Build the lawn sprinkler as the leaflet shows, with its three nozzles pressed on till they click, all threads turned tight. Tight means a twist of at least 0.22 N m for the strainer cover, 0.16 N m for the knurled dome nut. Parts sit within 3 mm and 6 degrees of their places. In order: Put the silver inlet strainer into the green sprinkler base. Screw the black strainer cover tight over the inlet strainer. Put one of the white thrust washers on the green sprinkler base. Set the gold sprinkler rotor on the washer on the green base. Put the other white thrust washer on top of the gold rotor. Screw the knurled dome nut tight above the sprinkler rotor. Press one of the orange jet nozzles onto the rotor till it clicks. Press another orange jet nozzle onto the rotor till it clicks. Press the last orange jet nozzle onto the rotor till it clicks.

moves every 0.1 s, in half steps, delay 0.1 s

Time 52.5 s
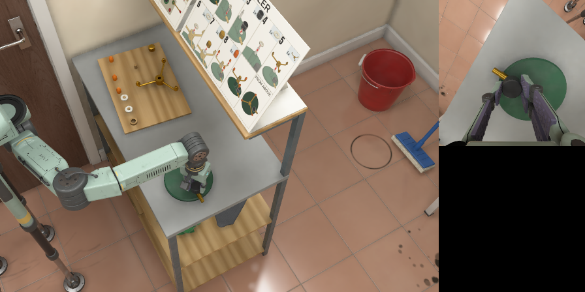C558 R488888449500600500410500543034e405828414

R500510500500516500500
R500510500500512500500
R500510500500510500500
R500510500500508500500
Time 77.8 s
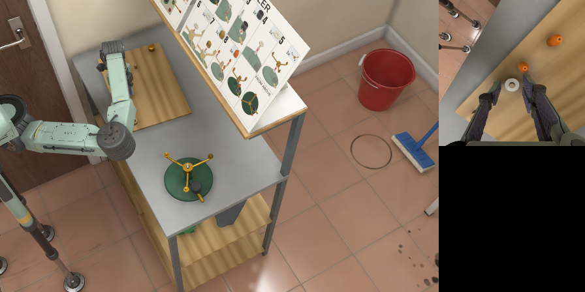C558 R417893545500600500539500592041e429831455

hold
R500500500500500500480
hold
hold
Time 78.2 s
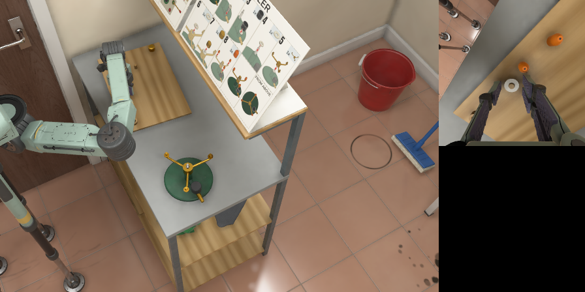C558 R417893545500600500539500592039e429831455

hold
hold
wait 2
R500498500500500500495
hold
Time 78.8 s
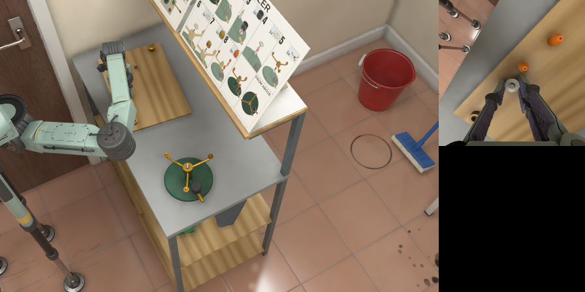C558 R417893545500600500539500592026e429831455

hold
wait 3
R502482496501500498500
R507464490500498496500
R525452467502496486500
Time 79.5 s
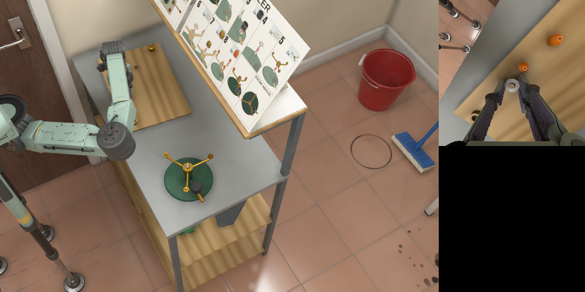C558 R417892545501600500539500592026e429831455

R545454443505496478500
R559458426507494470500
R565464417506494466500e454494396
R568472416505492463500
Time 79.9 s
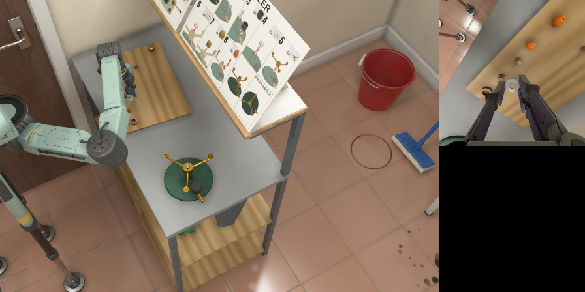C558 R425882535514599504535491593026e424826442

R569476413505492463500
R569476413503492469500
R570476411503490473500
R570476411499490482500
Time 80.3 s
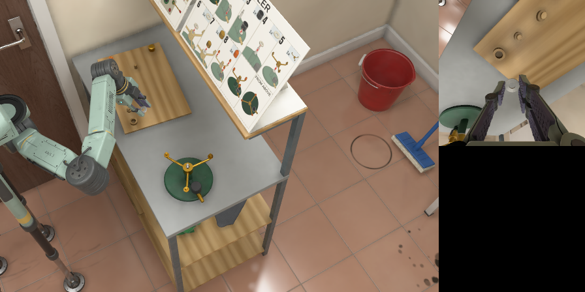C558 R439877517538592510526479594026e412827421

R569478408497492492500
R570478406492492503500
R569478408490490513500
R566478409489490524500
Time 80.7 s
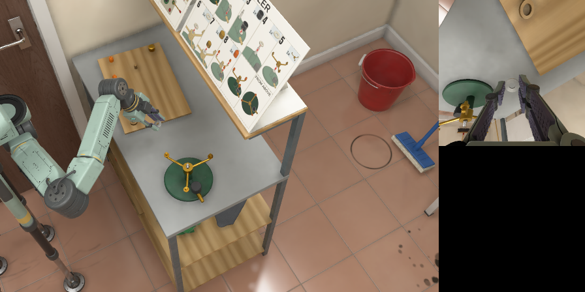C558 R453872499543590511518479596026e399832407

R566480411489492530500
R562482414488492532500
R561484416487492534500
R562486414487494534500
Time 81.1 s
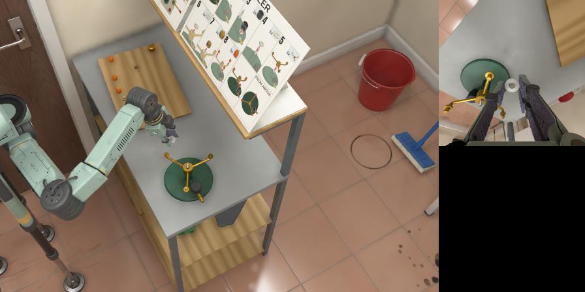C558 R467868480524597507514489598026e398831407

R560494419489494530500e535476540
R546506435491496520500e522474529
R533514455494498513500e513486519
R517512477e507494510
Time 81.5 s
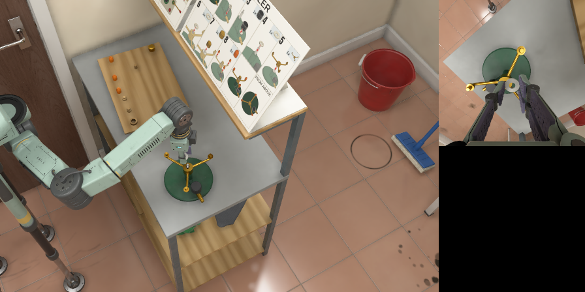C558 R479866464502600501511498599026e405827414

hold
hold
hold
R500508500
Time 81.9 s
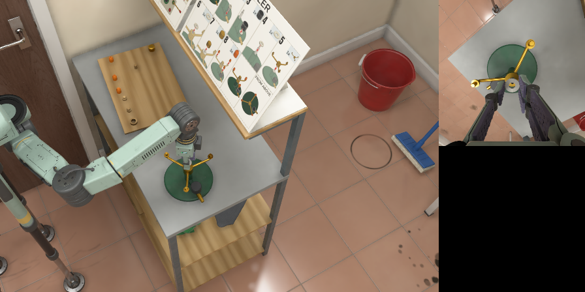C558 R481868461500600500511500599026e405826415

R502514501
R502520501
R499522502
R499524502
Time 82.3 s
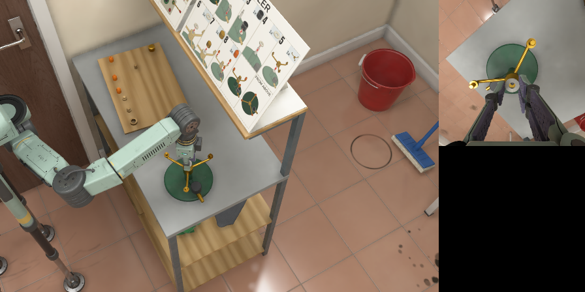C558 R481870461500600500511500599026e406827415

R500522500
R500514500
R500506500
hold
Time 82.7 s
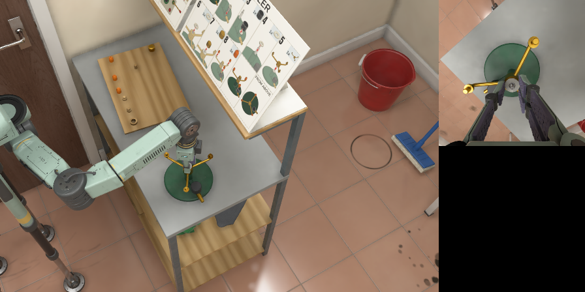C558 R481874461500600500511500599026e406829414

hold
R500500500500500500513
hold
hold
hold
